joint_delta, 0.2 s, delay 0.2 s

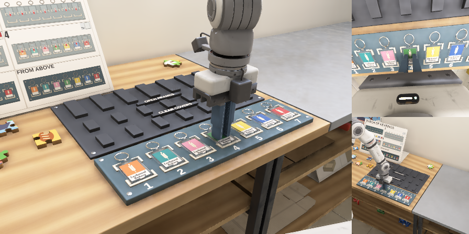R joints 2 34 126 0 20 -23, 474 -18 14, 0 0 -100, 36 -93 0, 10. Torso joints 483. Camera 0 197 317, 85 -23 -47, -24 -97 2

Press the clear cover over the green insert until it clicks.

R527490485504526469500
